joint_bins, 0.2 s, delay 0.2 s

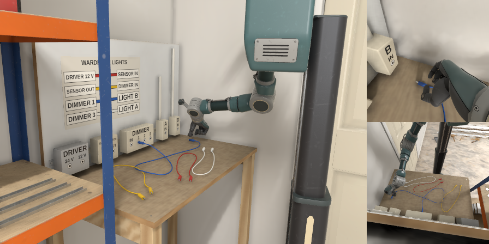R joints -2 35 6 76 -7 -71 118, 417 -576 30, 35 -14 -93, -37 -93 0, 11, tips 17 28 107, 18 65 108, 6 43 74, -10 40 66, -21 39 59. Torso joints 914. Base. Camera 19 924 442, 28 -94 -21, -96 -29 2

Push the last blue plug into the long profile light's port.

131 125 126 117 121 137 135 29 128 128 128 128 128 128 128 128 128 128 128 128 128 128 128 128 128 128 128
